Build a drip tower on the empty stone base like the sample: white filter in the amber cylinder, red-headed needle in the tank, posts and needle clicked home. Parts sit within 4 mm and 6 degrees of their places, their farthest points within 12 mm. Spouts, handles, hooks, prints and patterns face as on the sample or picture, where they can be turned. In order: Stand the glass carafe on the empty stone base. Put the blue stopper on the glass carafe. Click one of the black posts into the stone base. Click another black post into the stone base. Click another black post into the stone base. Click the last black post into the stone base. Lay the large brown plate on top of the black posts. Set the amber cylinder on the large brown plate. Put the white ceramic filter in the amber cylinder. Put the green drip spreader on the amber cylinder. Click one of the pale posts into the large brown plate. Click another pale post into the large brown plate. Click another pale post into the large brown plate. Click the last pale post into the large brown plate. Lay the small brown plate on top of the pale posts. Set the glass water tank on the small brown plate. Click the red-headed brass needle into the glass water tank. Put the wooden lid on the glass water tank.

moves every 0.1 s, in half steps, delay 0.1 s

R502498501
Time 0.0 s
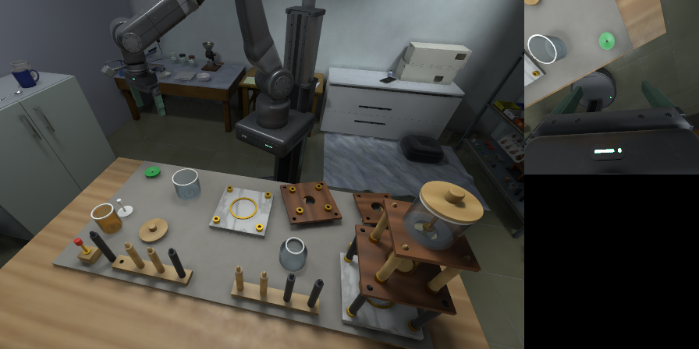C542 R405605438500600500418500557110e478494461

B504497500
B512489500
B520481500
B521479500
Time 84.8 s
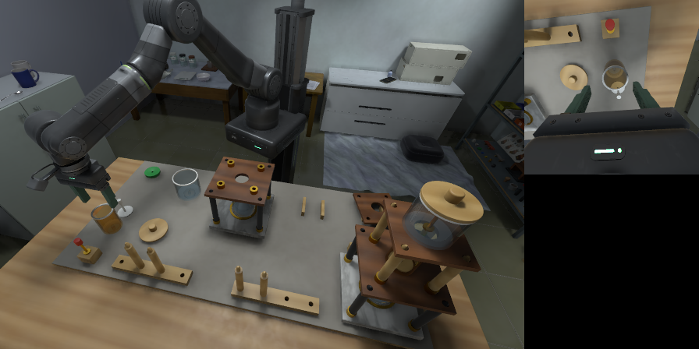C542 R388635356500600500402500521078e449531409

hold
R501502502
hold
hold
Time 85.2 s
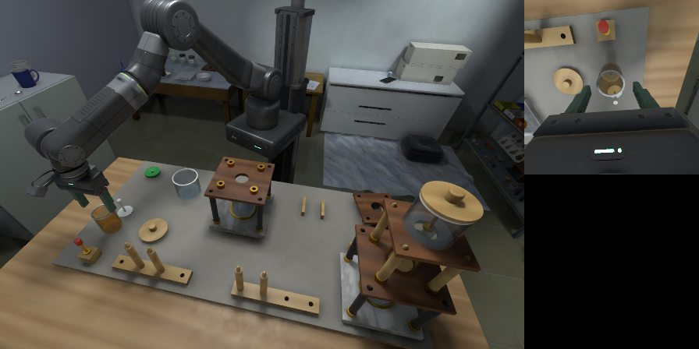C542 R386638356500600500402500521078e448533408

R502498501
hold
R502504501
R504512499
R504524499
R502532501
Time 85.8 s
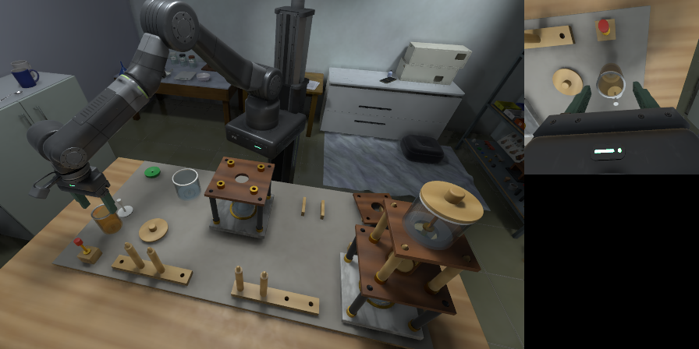C542 R386641356500600500402500521078e447535408

R502536501
R501534502
R502526501
R501518502
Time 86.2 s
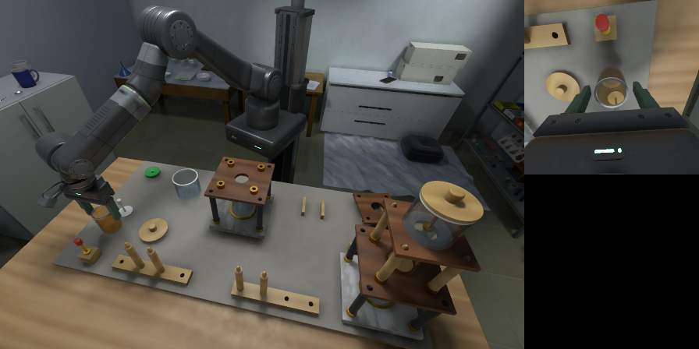C542 R386648356500600500402500521078e446538406

R502508501
hold
hold
R501498502
hold
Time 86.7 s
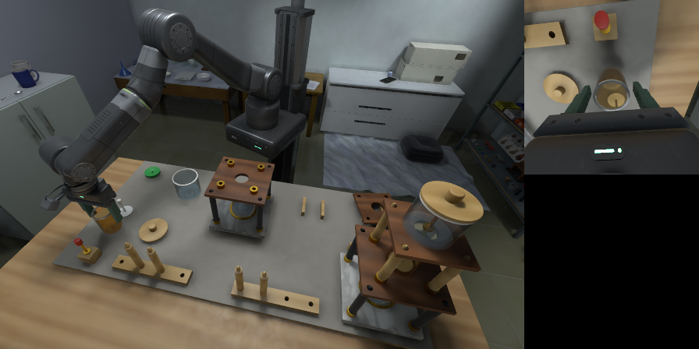C542 R386650356500600500402500521078e446539406

hold
hold
R504498501
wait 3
R501500502500500500475
hold
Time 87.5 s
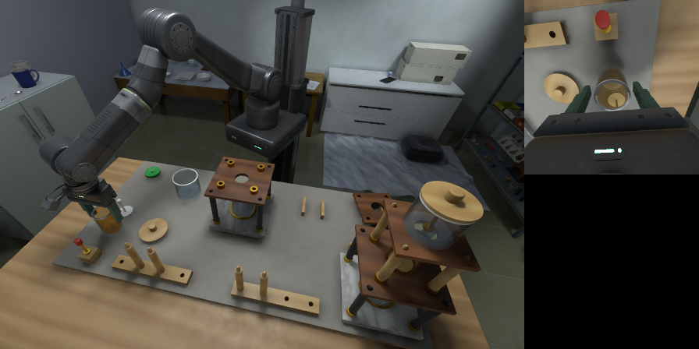C542 R387650356500600500402500521078e446539406

hold
hold
hold
hold
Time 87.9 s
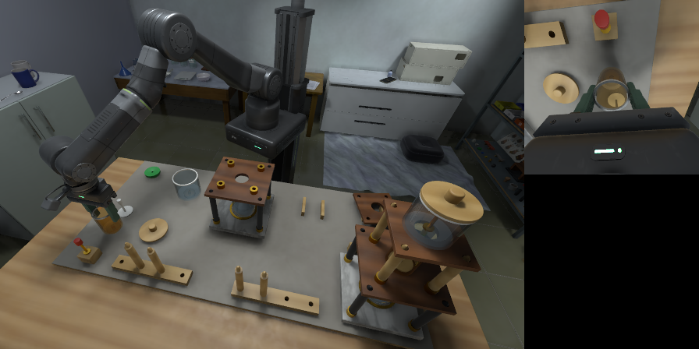C542 R387650356500600500402500521056e446539406

R502494501
R502482501500500500494
R511466503
R529450507
R550440509
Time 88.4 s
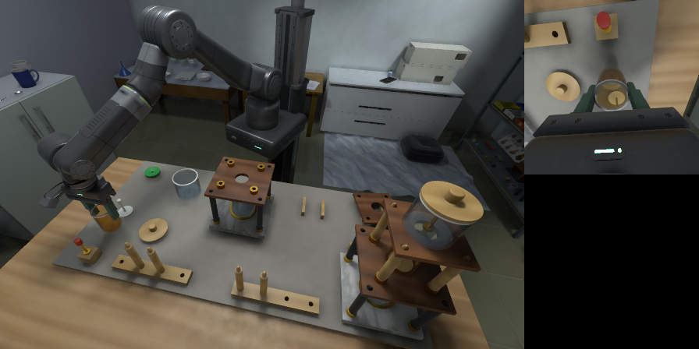C542 R388645356500600500402500521056e448534407

R572436513
R587440515
R594444518
R597446519
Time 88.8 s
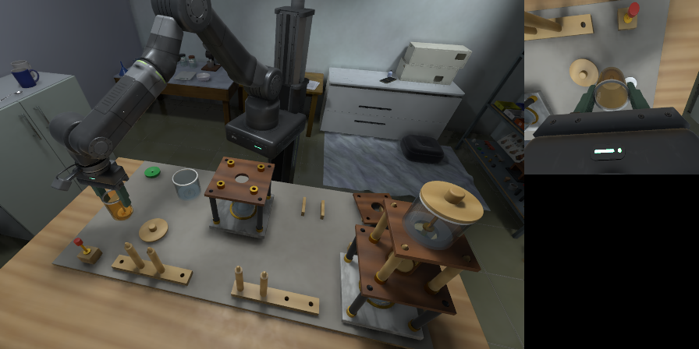C542 R404633359500600500402500521056e461519413

R597446519
R597448519
R596448517
R596448517
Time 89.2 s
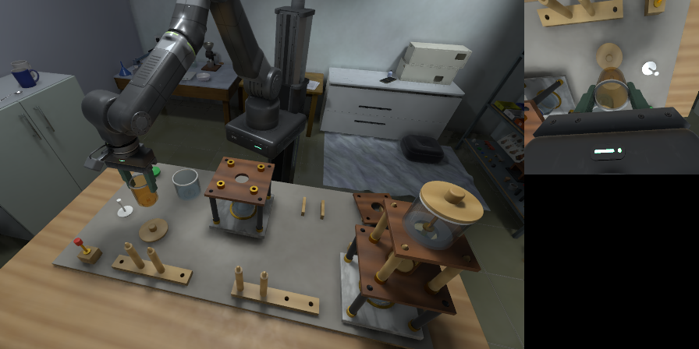C542 R425622363500600500402500521056e474507422

R597448519
R597448519
R597448519
R597448519
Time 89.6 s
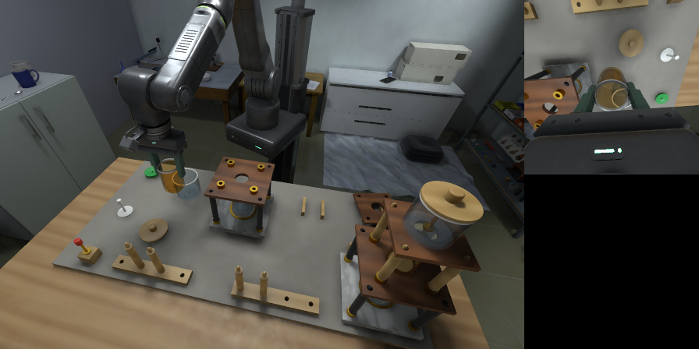C542 R445611366500600500402500521056e487498432

R597448519
R597450519
R598456518
R597466519
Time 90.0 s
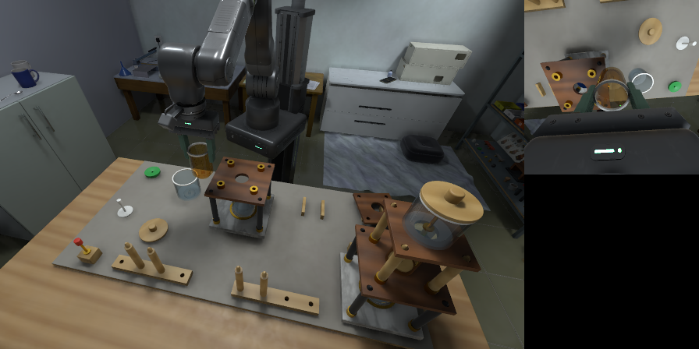C542 R466601370499600500402500521056e497492444

R590484519
R575504515
R555526510
R533538507
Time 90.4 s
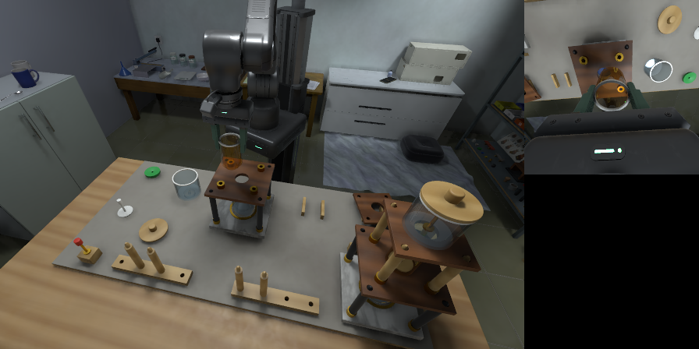C542 R484599373500600500402500521056e502490449

R516536504
R505524503
R501510502
hold
